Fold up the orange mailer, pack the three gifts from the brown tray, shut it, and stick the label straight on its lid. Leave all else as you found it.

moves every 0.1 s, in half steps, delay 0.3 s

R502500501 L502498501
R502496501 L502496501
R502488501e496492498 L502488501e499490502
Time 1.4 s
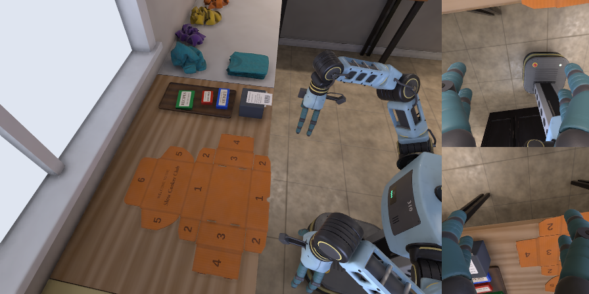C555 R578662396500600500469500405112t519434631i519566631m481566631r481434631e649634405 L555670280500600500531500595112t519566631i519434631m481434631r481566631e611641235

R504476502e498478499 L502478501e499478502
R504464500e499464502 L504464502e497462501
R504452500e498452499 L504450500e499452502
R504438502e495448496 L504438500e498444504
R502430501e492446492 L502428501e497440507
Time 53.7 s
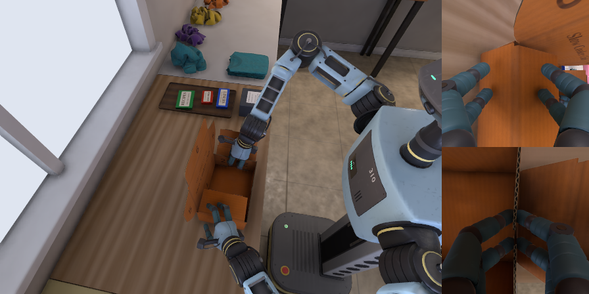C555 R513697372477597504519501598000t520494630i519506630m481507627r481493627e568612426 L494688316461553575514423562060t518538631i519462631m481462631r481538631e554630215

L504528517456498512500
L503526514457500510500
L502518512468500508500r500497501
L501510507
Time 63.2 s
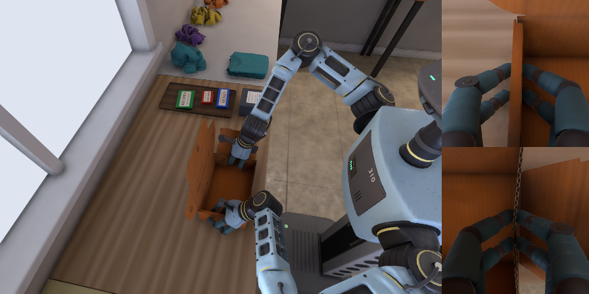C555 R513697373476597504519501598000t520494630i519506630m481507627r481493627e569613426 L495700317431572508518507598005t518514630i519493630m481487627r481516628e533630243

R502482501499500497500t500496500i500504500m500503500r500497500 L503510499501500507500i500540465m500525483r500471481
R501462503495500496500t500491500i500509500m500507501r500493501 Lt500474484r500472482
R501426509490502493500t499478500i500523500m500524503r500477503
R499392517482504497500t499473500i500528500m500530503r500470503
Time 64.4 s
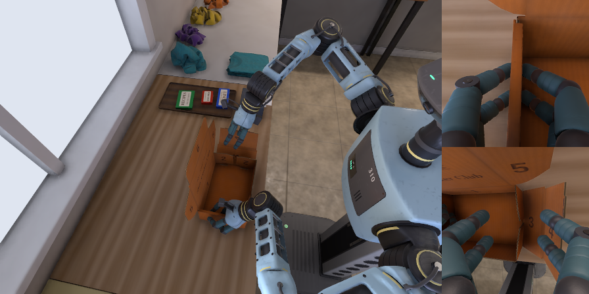C555 R511666382462591481521528594059t519462631i519537631m481537631r481462631e590611442 L495701317431572508518506598003t519512629i519493630m481493625r481512627e533631243

R515594598460514527500
R509620569470512520500 Li500540464m500524484
R507640535482508512500
R503636503
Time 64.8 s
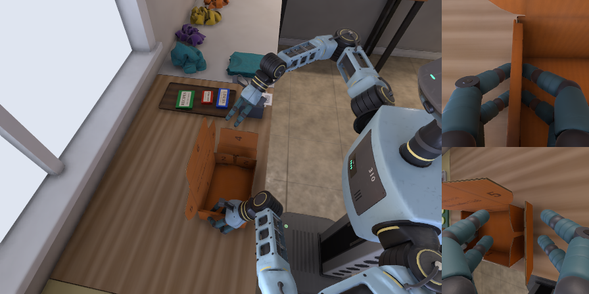C555 R513664400441571461517558580060t519462631i519538631m481538631r481462631e615627452 L495701317431572508518506598003t519512629i519493630m481493625r481512627e533631243

R495600465497502503500
R489558434495502502500
R484524415493500501500
R483506408490500502500
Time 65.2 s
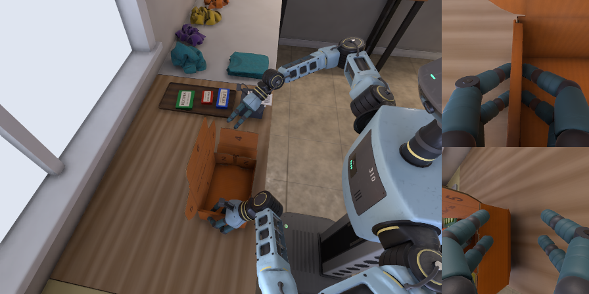C555 R514684409434560455516570570060t519462631i519538631m481538631r481462631e622634453 L495701317431572508518506598003t519512629i519493630m481493625r481512627e533631243

R484496406488500503500r500499500
R483488408485500504500
R484484410486500503500
R484482415
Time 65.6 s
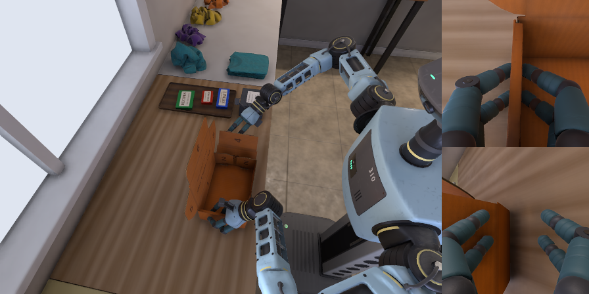C555 R511691398433558453515572567060t519462631i519538631m481538631r481463631e614633452 L495701317431572508518506598003t519512629i519493630m481493625r481512627e533631243

R487486425
R489492434
R490498448503500499500r500498500
R491504459512500498500
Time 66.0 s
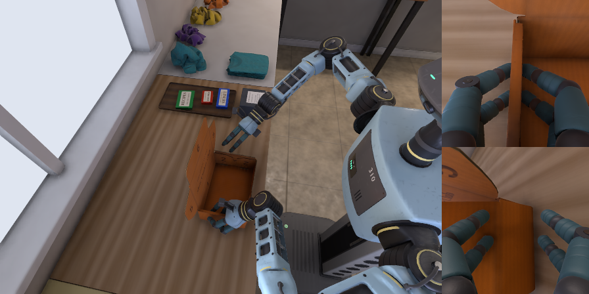C555 R508689384432553450514577562060t519462631i519538631m481538631r481463631e606633451 L495701317431572508518506598003t519512629i519493630m481493625r481512627e533631243

R494510469523500497500
R495518476533500495500 Li500540463r501473483
R496524479540500493500
R496530479543500490500
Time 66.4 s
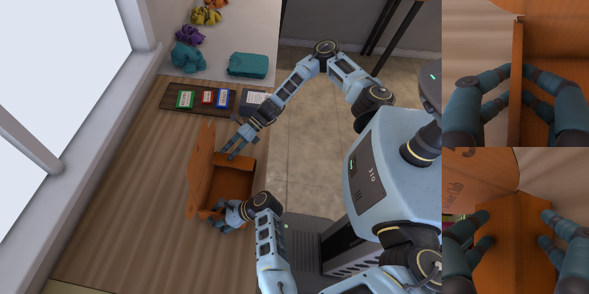C555 R507689375432554450515577563060t519462631i519538631m481538631r481461631e599635450 L495701317431572508518506598003t519512629i519493630m481493625r481512627e533631243

R496532479545500491500
R497528481541500491500r500501501
R499520487528500495500m500496501
Rr500502501
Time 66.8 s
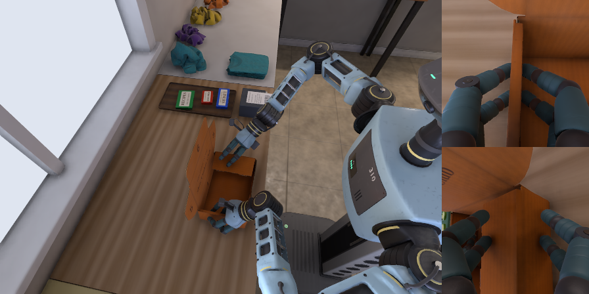C555 R506692373435565461517563576060t519462631i519538631m481540631r481461631e592635447 L495701317431572508518506598003t519512629i519493630m481493625r481512627e533631243

Rm500494500r500503500
R501504498r500503500
Rm500493500r500503500
Rm500493500r500503500
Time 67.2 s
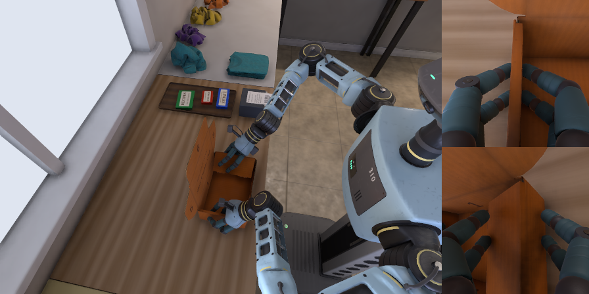C555 R506695371437573473519548586060t519462631i519538631m481542631r481460631e585634444 L495701317431572508518506598003t519512629i519493630m481493625r481512627e533631243

Rt500505500i500495500m500497500r500501500
R503506497508502501500m500499500r500500499
R505510498516504503500t500505500i500495500
R507512499523506503500t500505500i500495500m500499500e474496484
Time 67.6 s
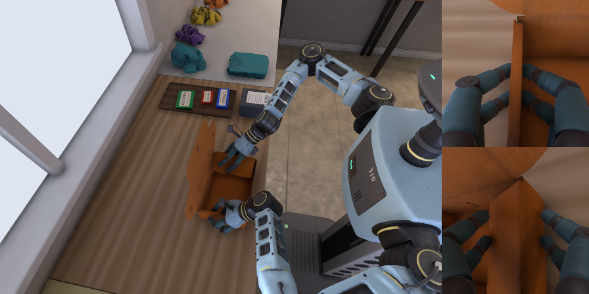C555 R506695371437573474519547586060t519462631i519538631m481541631r481461631e585634444 L495701317431572508518506598003t519512629i519493630m481493625r481512627e533631243

R507510499526506505500t500505500i500495500
R506508501528506506500t500505500i500495500r500501501
R504506500527506507500t500505500i500495500
R504508502527504507500t500505500i500495500
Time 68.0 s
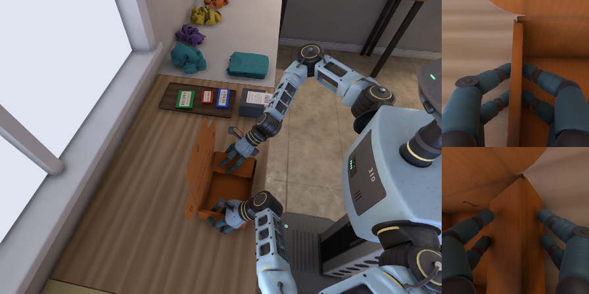C555 R506696371436574479520542589048t519468631i519533631m481541631r481460630e583635443 L495701317431572508518506598003t519512629i519493630m481493625r481512627e533631243

R504508502527504507500t500505500i500495500r500501500
R504508502527502507500t500505500i500499500
R504506502525502507500t500511497i500484495m500482498r500518498
R505504504522502505500t500522491i500466484m500462490r500538490
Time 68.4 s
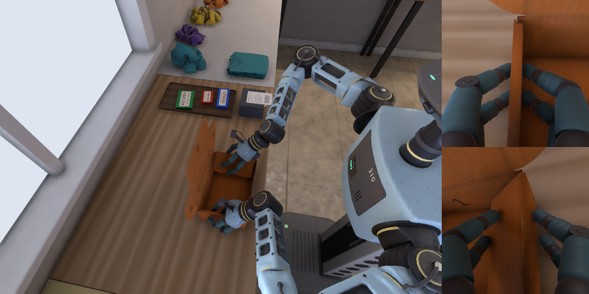C555 R507698371433574493521528594036t519475631i519527631m481540631r481460631e578634439 L495701317431572508518506598003t519512629i519493630m481493625r481512627e533631243

R505504504517502501500t500529484i500453470m500450478r500550478 Li501541462m501523484r501473484
R506500502511500500500t500522487m500463481r500535483
R504498500506498501500t500518490i500461474m500468484r500522490 L501510498i501540463m501523484r501473484
R504496502i500463475m500471485r500518492
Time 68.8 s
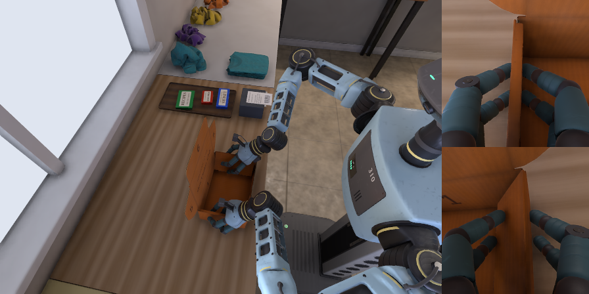C555 R507699372431572503522517596019t519485629i519520630m481526630r481475630e575635437 L495701317431572508518506598003t519512629i519493630m481493625r481512627e533631243

R503496503497498503500i500464475 Li500539466m500524483r500471481
R503496503494498504500t500517491m500473486r500519491
R503496503493498506500i500466476
R503498503
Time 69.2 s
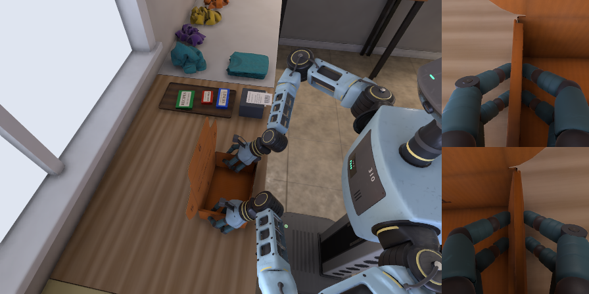C555 R507700374432573508523511597008t519489626i519514628m481517628r481486627e573634436 L495700318430571509518506598002t519512629i519493630m481493625r481512627e533631242

R503498503496498505500t500518490i500468478m500476487r500517491
R502498501498500504500
R500498500504500502500t501519489i500471479m500478488
R501498498508500497500
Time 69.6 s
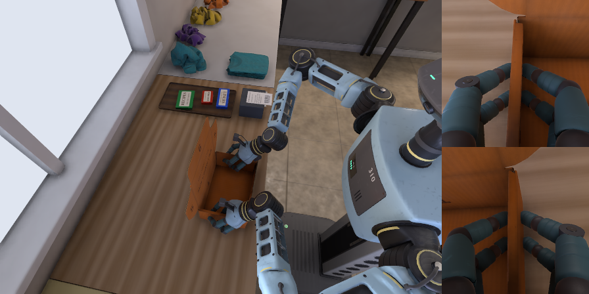C555 R508699375431572506522513597006t518488627i519511627m481515627r481487627e575634437 L495700318430571509519506598003t519512629i519493630m481493625r481512627e534631242

R499498497512500492500
R499500497515500491500
R500500496517500492500
R500500496518502494500
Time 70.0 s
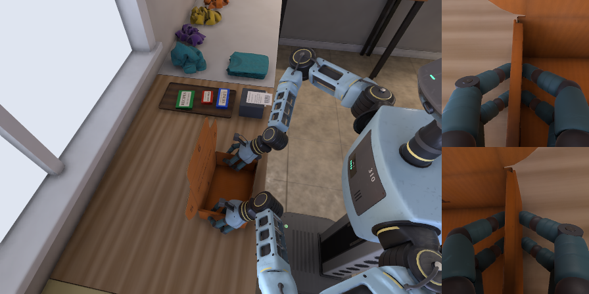C555 R508700375431572506521512597005t518488627i519510627m481513627r481487627e575634437 L495700318431571509519506598003t519512629i519493630m481493625r481512627e534631242

R501500494518502494500t500518490i500472480m500482489r500517491
R501502492515502500500
R503504493511502505500e480496481
R503506493509502510500
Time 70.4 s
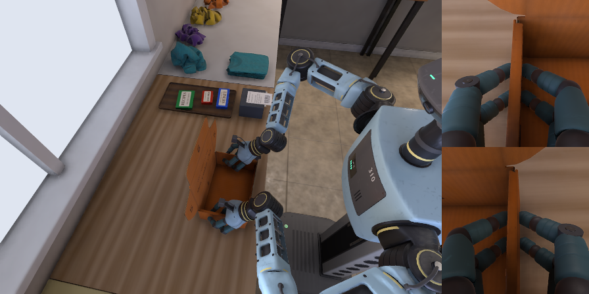C555 R508700375434574512521503598004t519489626i519509627m481511626r481488627e572633435 L495701317431572509519506598003t519512629i519493630m481493625r481512627e534631242

R503506493507502514500t500516491m500485491
R504506491506504516500
R502508490507504518500
R502510490507504518500
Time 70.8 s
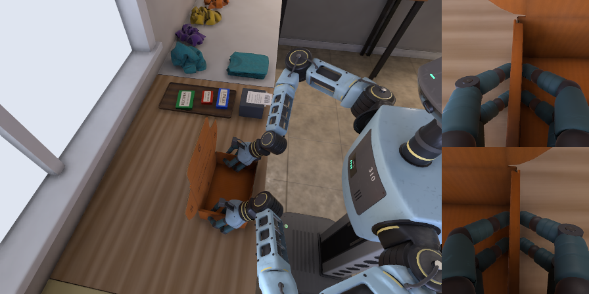C555 R508700376434573515521498598003t519490626i519509627m481509625r481488627e570632433 L495700318430571509519506598003t519512629i519493630m481493625r481512627e534631242

Rm500482490r500521488
hold
hold
Rm500482489
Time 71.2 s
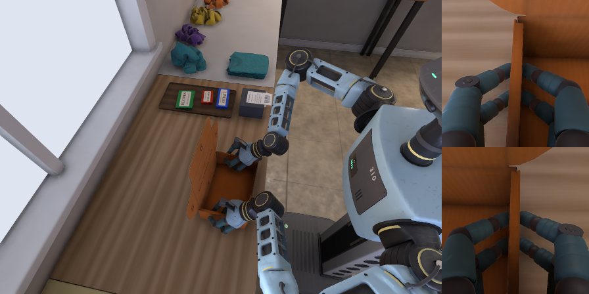C555 R508700376431571515520499598003t518490626i519509627m481509625r481489627e571633433 L495700318430570509519506598002t519512629i519493630m481493625r481512627e534631242

hold
R501508492509504508500t500512494i500477485m500488493r500514492
R498504495506506496500t500506497i500484491m500496498r500505497
R497500497506508492500t500502499i500490495m500503501r500499500
R500498496508508497500t501500500i500494497m500506502r500496501
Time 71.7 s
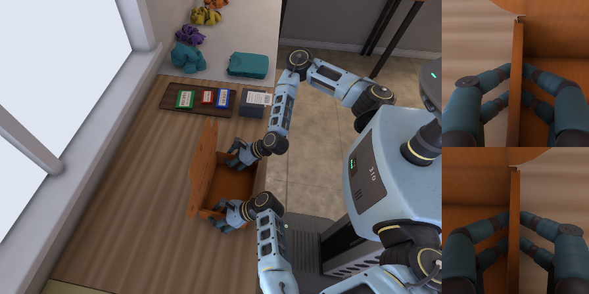C555 R508700375431571515520500598003t518490626i519509627m481509626r481489627e571633433 L495700318430571509519506598002t519512629i519493630m481493625r481512627e534631242

R501498494508508506500t500499501i500497499m500508503r500494502
R502504494508506512500t500509500i500489497m500499500r500503499
R504510495505504513500t500509499i500488497m500498499r500503499
R503516497505502513500t500508499m500497499r500503499
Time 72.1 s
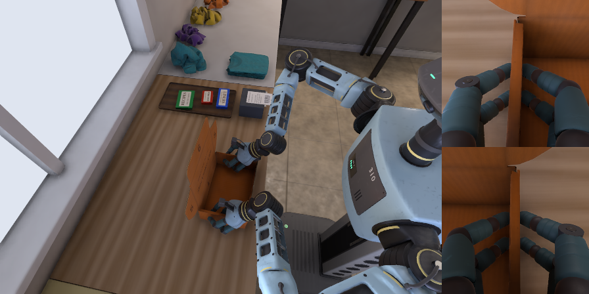C555 R508700375436575516522498597005t518489627i519510627m481512627r481487627e570632432 L495701317431572509519506598003t519512629i519493630m481493625r481512627e534631242

R505522498t500507498i500486495m500498500r500501500
R504526500i500488496m500499501r500500501
R504528500504500511500t500506498r500499501
R504528500505500513500
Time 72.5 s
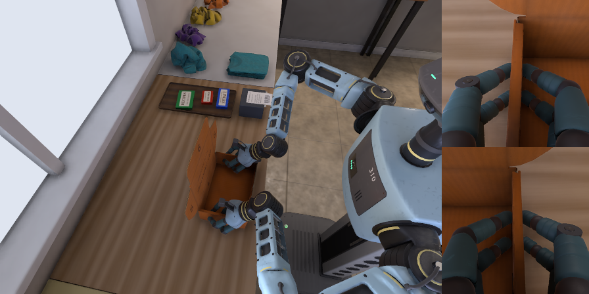C555 R508700375433572519524496597004t518491629i519511629m481513627r481487627e569633431 L495701317431572509518506598003t519512629i519493630m481493625r481512627e533631243

R504524500506500518500i500488496m500500499
R506524501507500520500
R506524501507500520500
Rr500499500
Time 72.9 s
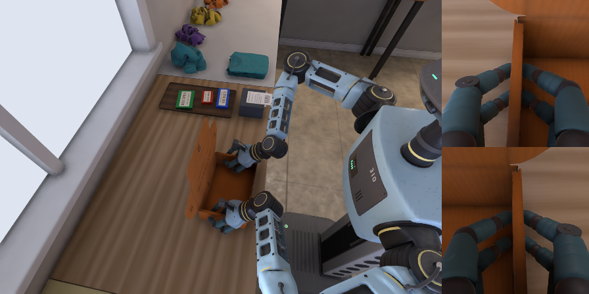C555 R508701375433572520524496597005t518491629i519512630m481513628r481487628e568633431 L495701317431572509518506598003t519512629i519493630m481493625r481512627e533631243

R506524502506500518500
hold
hold
hold
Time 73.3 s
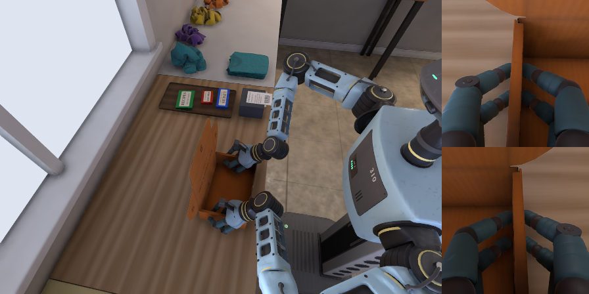C555 R508701375432570520525496597005t518491629i519512630m481514628r481486628e568634431 L495701317431572509518506598003t519512629i519493630m481493625r481512627e533631243

R504518502504498515500t500503499i500493497
R504512500504498511500t500501500i500499500m500499500
R503506499503500508500t500498500i500502500m500502500r500498500
R503498499501500507500t500496500i500504500m500504500r500496500
R504486500500500504500t500486500i500511499m500511501r500489501
R510470498498498504500t500475501i500524500m500524503r500476503
R519446495496498500500t500466501i500532500m500535503r500466503
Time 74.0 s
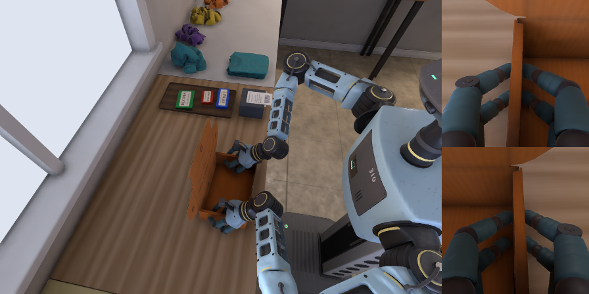C555 R508701374433571520525496597008t518490630i519515631m481515628r481485628e568634431 L495701317431572509518506598003t519512629i519493630m481493625r481512627e533631243

R532426496491496496500t501466501i500533500m500536502r500465502e529460528
R540414504487500490500m500522500r500478500e540452534
R545414517481508483500m500509499r500490499
R545430541477524473500 L499506497
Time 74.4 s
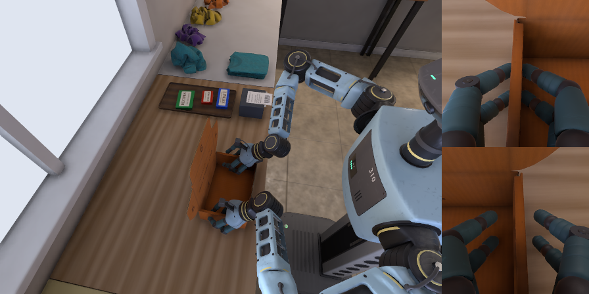C555 R510695374433571519524498597064t518460631i519540631m481542632r481459632e571631433 L495701317431572509519506598003t519512629i519493630m481493625r481512627e533631243

R541452566471540461500 L499504497
R539474586469556452500 L499502497
R535488600465564446500
R530496607463568445500
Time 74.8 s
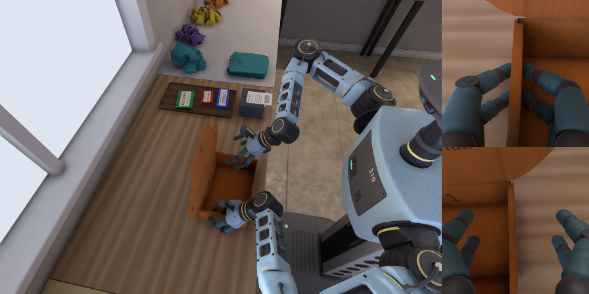C555 R516684376438577514527504596097t519443631i519556631m481557631r481444631e577625438 L495701317431572509519506598003t519512629i519493630m481493625r481512627e533631243

R521500607465570446500
R504506602467568451500
R481508594472566460500
R454516582478562471500
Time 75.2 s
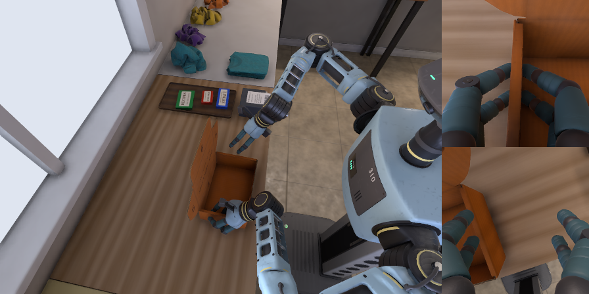C555 R522681390465593514557509582098t519443631i519557631m481557631r481443631e586625444 L495700317430571509518506598003t519512629i519493630m481493625r481512627e534631242

R427520573485558480500e457502477
R405524564491554490500e439500465
R390526559496552494500
R382530556499550497500
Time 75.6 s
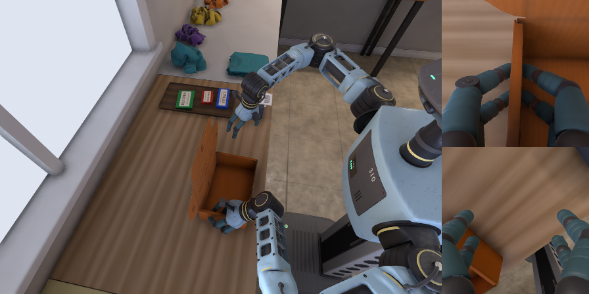C555 R521683406492600505584504555098t519443631i519557631m481557631r481443631e589626446 L495700317430571509518506598003t519512629i519493630m481493625r481512627e534631242

R380530557498550499500
R378530556498550499500
R384528552498548499500
R417520536500536500500
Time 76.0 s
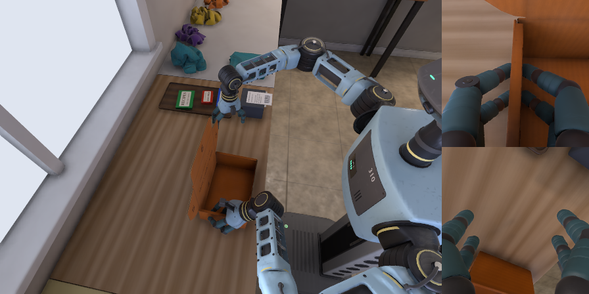C555 R506687416500600501596500528098t519443631i519557631m481557631r481443631e578627439 L495700317430571509518506598003t519512629i519493630m481493625r481512627e534631242

R453512519
hold
hold
hold
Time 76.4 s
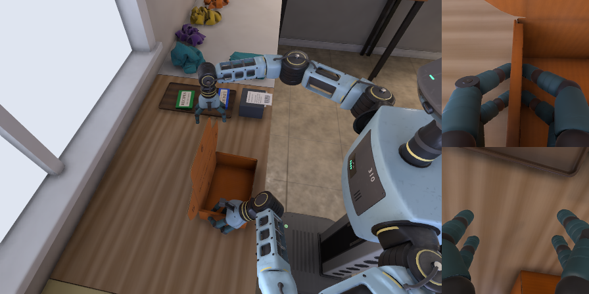C555 R488691424502600498600498503098t519443631i519557631m481557631r481443631e563631425 L495700317430571509518506598003t518512629i519493630m481493625r481512627e534631242

hold
hold
B503498500
B510491500
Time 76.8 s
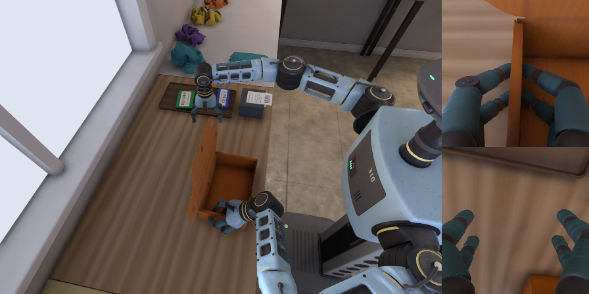C555 R485692425501600499600499499098t519443631i519557631m481557631r481443631e561632422 L495700317430571508518506598003t518512629i519493630m481493625r481512627e534631242

B521481500
B531470500
B540463500
B545458499
